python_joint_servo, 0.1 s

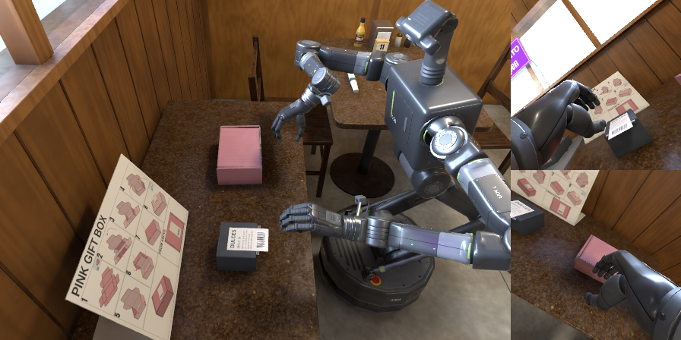R joints 99 30 -79 123 54 -91 95, 474 -19 152, 6 20 -98, 100 -4 5, 44, tips 15 17 124, 21 76 125, 4 76 125, -12 77 122, -27 79 109. L joints 51 92 -63 124 -54 -31 136, 529 345 160, 81 -18 -56, -55 11 -83, 32, tips 15 -23 124, 21 -70 125, 4 -70 125, -13 -71 122, -27 -73 109. Torso joints 173. Base. Camera 662 897 899, -6 -72 -70, -100 8 0
right.servo_j([1.736, 0.523, -1.375, 2.144, 0.948, -1.591, 1.661])
right.gripper.move(0.044)
right.move_thumb(0.015, 0.017, 0.124)
right.move_index(0.021, 0.076, 0.125)
right.move_middle(0.004, 0.076, 0.125)
right.move_ring(-0.012, 0.077, 0.122)
right.move_little(-0.027, 0.079, 0.109)
left.servo_j([0.889, 1.610, -1.091, 2.170, -0.937, -0.536, 2.374])
left.gripper.move(0.032)
left.move_thumb(0.015, -0.023, 0.124)
left.move_index(0.021, -0.070, 0.125)
left.move_middle(0.004, -0.070, 0.125)
left.move_ring(-0.013, -0.071, 0.122)
left.move_little(-0.027, -0.073, 0.109)
torso.move(0.173)
base.move(0.000, 0.000, 0.000)

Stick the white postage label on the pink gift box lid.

right.move_index(0.021, 0.077, 0.125)
right.move_ring(-0.012, 0.078, 0.121)
left.servo_j([0.809, 1.490, -1.162, 2.064, -1.205, -0.684, 2.514])
left.gripper.move(0.027)
left.move_thumb(0.015, -0.029, 0.123)
left.move_index(0.021, -0.066, 0.125)
left.move_middle(0.004, -0.068, 0.125)
left.move_ring(-0.013, -0.070, 0.122)
left.move_little(-0.027, -0.071, 0.109)
